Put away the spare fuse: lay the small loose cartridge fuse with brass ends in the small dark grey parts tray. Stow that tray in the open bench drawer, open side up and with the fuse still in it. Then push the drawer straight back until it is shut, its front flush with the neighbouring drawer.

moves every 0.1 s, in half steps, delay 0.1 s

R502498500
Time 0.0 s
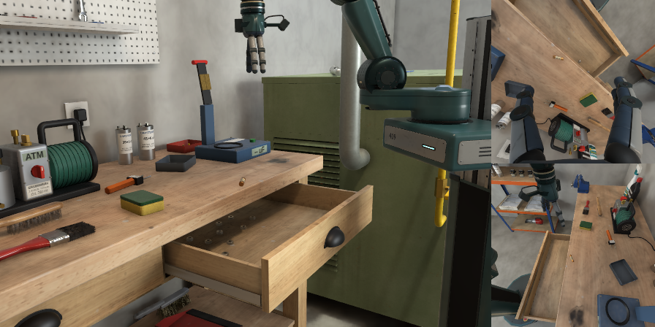C513 R505502522500600500516500401106t500437622i510562623m490562623e562454522

R502504500
R502516502e500516500
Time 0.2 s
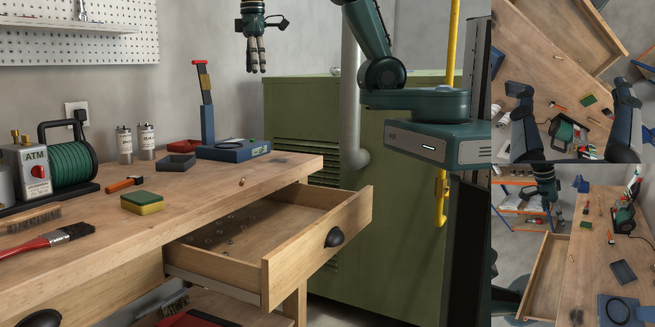C513 R505502522500600500517500401106t500437622i510562623m490562623e562454522

R502528502e500534500
R502542500e500544500
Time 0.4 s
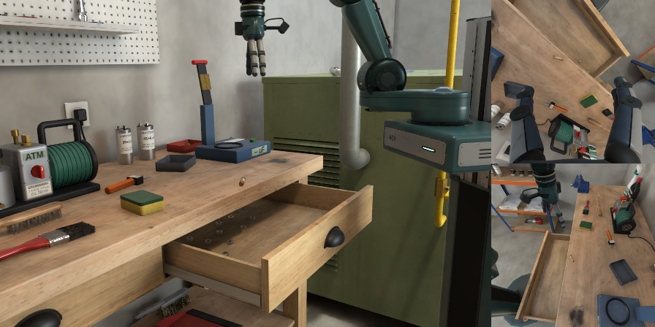C513 R505504522500600500516500401106t500437622i510562623m490562623e562455522

R502552500e502542500
R502550502e502540502
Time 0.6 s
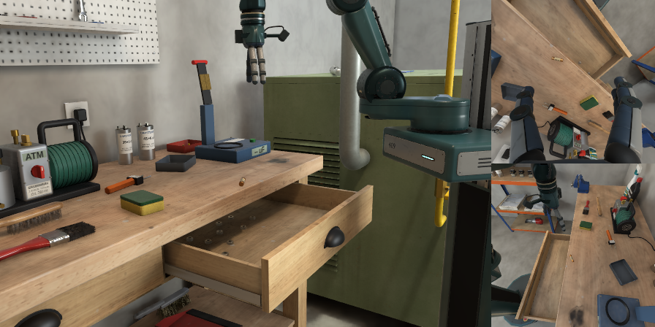C513 R505508522500600500517500401106t500437622i510562623m490562623e562460522

R504542501e500540500
R504536499e500542500
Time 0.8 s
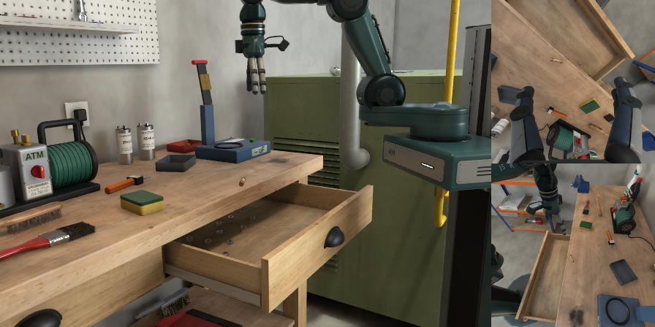C513 R505514522500600500517500401106t500437622i510562623m490562623e563464522

R502538500e500542500
R502538500e498542500
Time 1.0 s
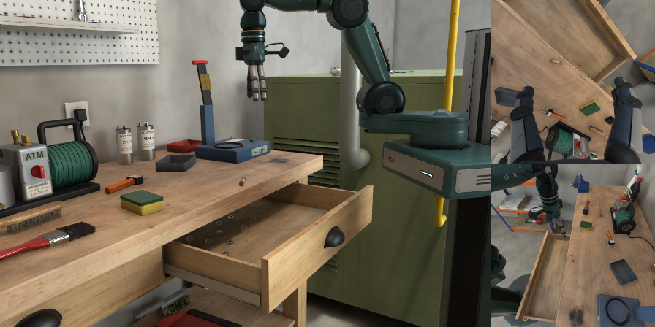C513 R505519522500600500517500401106t500437622i510562623m490562623e563469522

R502540500e500542500
R502540500e500542500
